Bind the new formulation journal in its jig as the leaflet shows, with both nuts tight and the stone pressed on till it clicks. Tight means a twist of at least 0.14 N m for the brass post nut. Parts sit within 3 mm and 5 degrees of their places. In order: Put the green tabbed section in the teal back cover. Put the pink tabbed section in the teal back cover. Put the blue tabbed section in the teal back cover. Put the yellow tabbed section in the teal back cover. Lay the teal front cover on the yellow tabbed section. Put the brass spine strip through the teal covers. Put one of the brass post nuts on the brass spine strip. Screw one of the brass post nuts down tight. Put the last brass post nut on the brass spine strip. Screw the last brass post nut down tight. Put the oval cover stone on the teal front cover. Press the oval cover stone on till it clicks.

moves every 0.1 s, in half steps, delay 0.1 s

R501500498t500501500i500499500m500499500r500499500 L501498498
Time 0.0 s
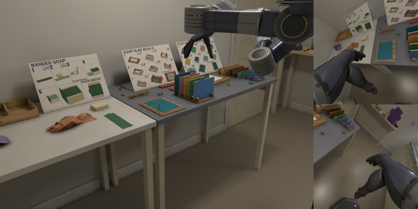C522 R642581592496600500574503567096t515488623i521606624m504606625r487607622l472604602e606561505 L550564555502600503594499467096t515512623i521394624m504394625r487393622l472396602e534517477

R489498511502492505500t500509501i500491501m500491500r500491500l500493504 L495502485501504503500
R469498528505482515500t500511501i500487501m500488500r500488500l500491505 L484510465504510506500
R448500546507470525500t500515501i500486501m500488500r500488500l501491504 L468518441508516508500
R435500557511462531500t500513500i500488500m500488500r500488500l501490504 L458522424511520511500e460512392
R427500565512458533500t500513500i500488500m500488500r500488500l500492503 L455524416512522514500
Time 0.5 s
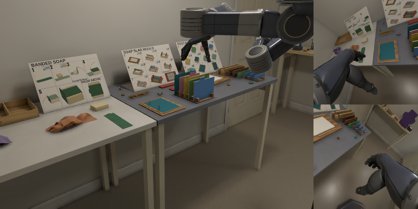C522 R633582601483598502561509579076t515501624i521591626m504594625r487594622l472595607e604560509 L544567547498600507591505458096t515512623i521394624m504394625r487393622l472396602e530519468

R426500569513456536500t500513500i500489500m500488500r500488500l500487502 L456526414512524514500
R425500571513456536500t500513500i500488500m500488500r500488500l500487501 L457526417511524511500e492516354
R427500571513456536500t500511500i500488500m500488500r500488500l500490499 L457526417511524511500e509508352
R427504571513456536500t500509500i500487500m500488500r500488500l500491499 L457526417512524514500e527512351
R427508571513456536500t500509500i500487500m500488500r500488500l500490500 L457524417512524514500e545516350
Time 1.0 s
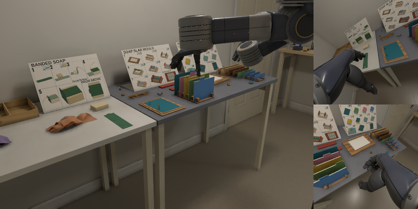C522 R611582620451587499519512597039t515520624i521573626m504575625r487575622l473577609e601557526 L531574524489597520577521440096t515512623i521394624m504394625r487393622l472396602e526522429

R428520570511456535500t500509500i500494500m500488500r500488500l500488500 L455524416512522514500e562514357
R430536568511456535500t500510500i500494500m500495500r500494500l500495500 L453526415512522514500e574504368
R440558562513456536500t500504500m500495500r500496500l500495500 L455526416511524511500
R453582550512458538500t500504500r500498500l500497500 L456526419511524511500
R467588538510462534500t500503499i500497499m500497499e559520581 L456524419512524512500
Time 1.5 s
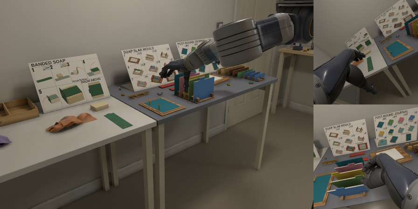C522 R591591638430569481474500597016t515531625i521561626m504562626r487562622l472566609e607557549 L517581501483593533559536428096t515512623i521394624m504394625r487393622l472396602e543524392

R475584529509466530500t501510497i500494498m500496499e567514580 L455524416512524514500
R482568518507478520500t500501500i500500499m500499500 L455526416512524514500
R487552510503492508500i500502501 L454526418512524512500
R491532505m500502500 L460522425511520509500
R498514499502500501500i500501501m500501500 L467518439510516508500
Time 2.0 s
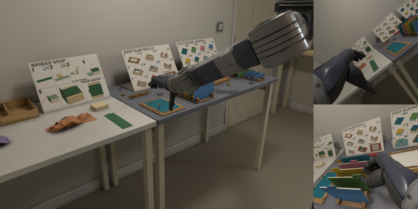C522 R584610644424556468455489588010t515535624i521560625m504560625r487561622l472563609e622561566 L504588479480586547536551422096t515512623i521394624m504394625r487393622l472396602e559521378

R501502498t500499500 L481512462506512507500
L495504485
hold
hold
hold
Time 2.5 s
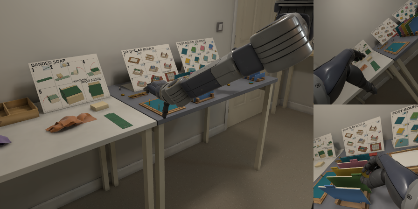C522 R584610644424556468455488588012t515533624i521560626m504560625r487561622l472563609e623562567 L500591473481584551529555421096t515512623i521394624m504394625r487393622l472396602e560523377

hold
hold
R503498497 L503496499
R505498498
L504498502
hold
